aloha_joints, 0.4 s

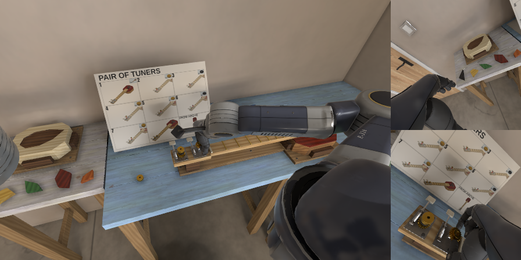R joints 72 92 -95 122 53 -71 74, 449 -281 904, 1 0 -100, 96 -29 0, 12, tips 17 28 106, 18 66 108, 6 45 63, -10 43 56, -22 42 51. L joints -17 110 71 105 -77 -102 -86, 424 389 1067, 0 0 -100, -100 0 0, 96, tips 15 12 123, 21 -106 124, 4 -106 125, -13 -107 122, -28 -104 102. Torso joints 506. Base. Camera 104 -45 1372, 62 -39 -68, -53 -85 0
[-0.290, 1.917, 1.244, 1.829, -1.337, -1.777, -1.502, 1.00, 0.015, 0.012, 0.123, 0.021, -0.106, 0.124, 0.004, -0.106, 0.125, -0.013, -0.107, 0.122, -0.028, -0.104, 0.102, 1.263, 1.609, -1.658, 2.122, 0.933, -1.240, 1.285, 0.13, 0.017, 0.028, 0.106, 0.018, 0.066, 0.108, 0.006, 0.045, 0.063, -0.010, 0.043, 0.056, -0.022, 0.042, 0.051, 0.506, 0.000, 0.000, 0.000]

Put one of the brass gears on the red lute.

[-0.289, 1.917, 1.244, 1.829, -1.337, -1.777, -1.502, 1.00, 0.015, 0.012, 0.123, 0.021, -0.106, 0.124, 0.004, -0.106, 0.125, -0.013, -0.107, 0.122, -0.028, -0.104, 0.102, 1.255, 1.577, -1.695, 2.116, 0.883, -1.235, 1.305, 0.00, 0.018, 0.035, 0.104, 0.019, 0.059, 0.105, 0.006, 0.045, 0.063, -0.010, 0.043, 0.056, -0.021, 0.041, 0.051, 0.506, 0.000, 0.000, 0.000]
